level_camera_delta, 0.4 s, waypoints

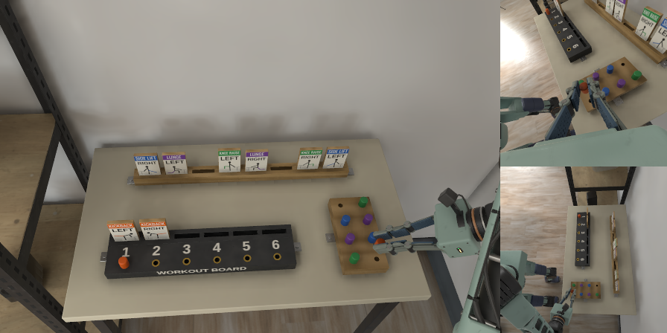R 319 817 417, -72 68 14, 19 0 98, 18. Base. Camera 1757, 3 80 60, 100 -3 0

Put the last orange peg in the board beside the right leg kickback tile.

R355498495500500500482 B500500500
